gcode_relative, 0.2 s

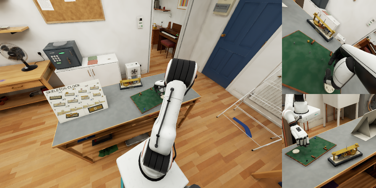R 528 -410 64, -1 0 -100, 100 -6 -1, 7, tips 24 45 154, 25 86 157, 9 61 104, -14 57 92, -31 56 83. Camera 11 113 783, 60 -36 -72, -52 -86 0

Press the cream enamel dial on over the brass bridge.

G91 G1 X0.1 Y-0.3 Z0.1 A0.0 B0.0 C0.0 S0.0
M100 (thumb) 0.4 3.5 0.0
M100 (index) 0.6 -1.9 0.4
